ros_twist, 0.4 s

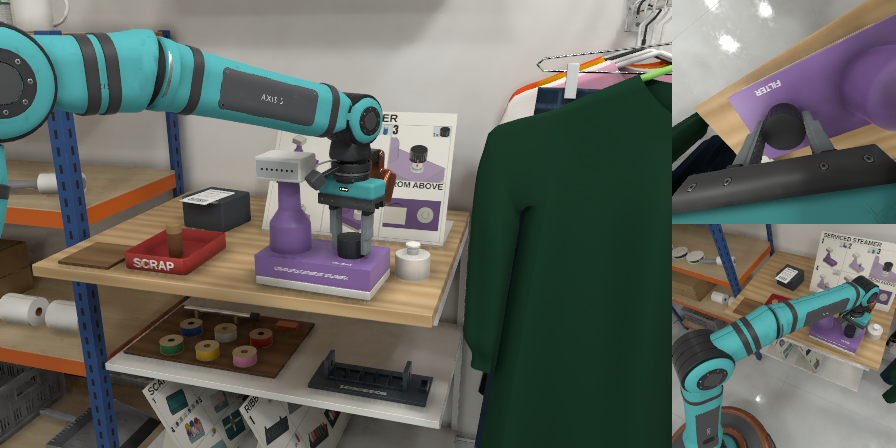R 807 -66 80, 0 0 -100, -15 99 0, 49. Camera 30 -729 443, 71 64 -30, 67 -75 -1

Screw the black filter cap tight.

twist: {linear: {x: 0.001, y: 0.000, z: 0.000}, angular: {x: 0.01, y: -0.01, z: -0.18}}
gripper: {position: 0.039}
